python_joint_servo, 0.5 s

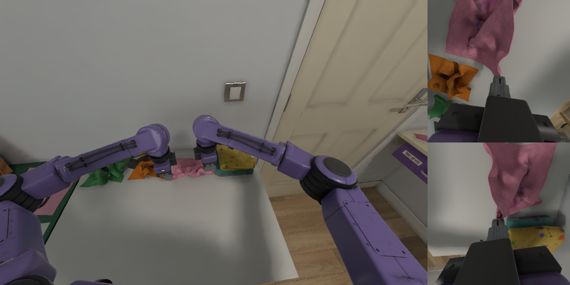R joints 83 4 96 76 -61 -114 -1, 497 69 930, 1 0 -100, 94 33 1, 2. L joints 75 59 103 117 -60 -114 25, 448 218 921, 1 0 -100, -94 -35 -1, 2. Torso joints 737. Base. Head 6 46. Camera 130 9 1454, 69 7 -72, 10 -100 0
right.servo_j([1.453, 0.077, 1.675, 1.332, -1.063, -1.991, -0.009])
right.gripper.move(0.002)
left.servo_j([1.301, 1.035, 1.804, 2.045, -1.044, -1.993, 0.431])
left.gripper.move(0.002)
torso.move(0.737)
base.move(0.000, 0.000, 0.000)
head.move(0.100, 0.799)

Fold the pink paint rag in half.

right.servo_j([1.654, 0.309, 1.690, 1.741, -0.758, -2.090, 0.326])
right.gripper.move(0.000)
left.servo_j([1.547, 1.101, 1.825, 2.259, -0.661, -2.186, 0.630])
left.gripper.move(0.000)
